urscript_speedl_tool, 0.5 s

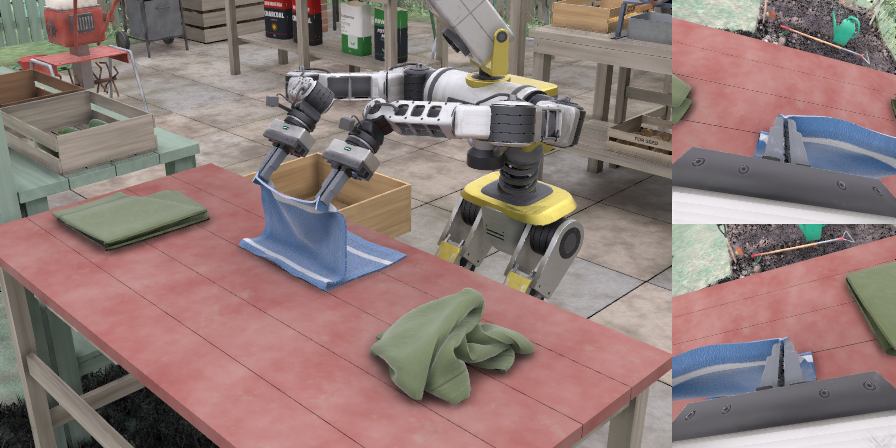R -176 627 1712, -57 66 -49, -65 0 76, 4. L -43 625 1555, -58 64 -50, -65 0 76, 4. Base. Camera 1609, -1 40 92, 100 3 0

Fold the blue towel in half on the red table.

speedl(in_tool([0.107, 0.001, 0.009, 0.00, 0.13, 0.01]), a=5) # right
rq_move(255) # right
speedl(in_tool([0.106, 0.000, 0.009, -0.01, 0.12, 0.00]), a=5) # left
rq_move(247) # left
set_base([0.000, 0.000, 0.000])
